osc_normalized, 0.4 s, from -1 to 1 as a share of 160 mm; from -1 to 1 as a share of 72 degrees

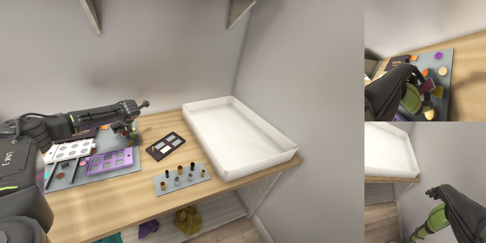R 379 -303 242, 0 0 -100, 100 0 0, 96, tips 15 -12 123, 21 106 124, 4 106 125, -13 107 122, -28 104 102. L 504 509 35, -1 0 -100, -21 -98 0, 13, tips 18 -27 107, 18 -66 108, 6 -43 66, -10 -40 59, -21 -40 53. Base. Camera 101 34 546, 73 31 -61, 39 -92 0

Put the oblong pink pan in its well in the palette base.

[0.002, -0.003, -0.001, 0.000, 0.000, 0.000, -1.00, 0.000, 0.000, 0.000, 0.000, 0.000, 0.000, 0.000, 0.000, 0.000, 0.000, 0.000, 0.000, 0.000, 0.000, 0.000, 0.080, -0.679, -0.006, 0.003, 0.002, -0.095, 1.00, 0.000, 0.000, 0.000, 0.001, 0.007, -0.001, 0.000, -0.007, -0.015, -0.003, -0.005, -0.009, -0.003, -0.008, -0.007, 0.000, 0.000, 0.000]
